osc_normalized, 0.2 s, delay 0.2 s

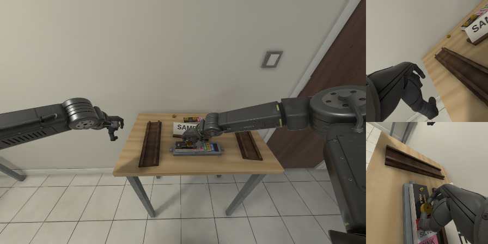R 529 -42 39, 0 -1 -100, 65 76 0, 12, tips 15 22 91, 15 56 92, 5 36 62, -8 33 55, -18 33 50. L 520 263 133, 0 0 -100, -100 0 0, 33, tips 13 -8 91, 13 -70 93, 6 -37 62, -9 -34 56, -18 -32 49. Base. Camera 139 -1 508, 77 -2 -64, -2 -100 0

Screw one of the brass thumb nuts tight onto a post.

[-0.005, -0.001, -0.007, -0.002, 0.016, -0.431, 1.00, -0.001, 0.014, -0.005, -0.001, -0.010, 0.000, 0.000, 0.000, -0.010, 0.000, 0.000, 0.000, 0.000, 0.000, 0.000, 0.000, 0.000, 0.000, 0.000, 0.000, 0.000, 0.18, 0.000, 0.000, 0.000, 0.000, 0.000, 0.000, 0.000, 0.000, 0.000, 0.000, 0.000, 0.000, 0.000, 0.000, 0.000, 0.000, 0.000, 0.000]
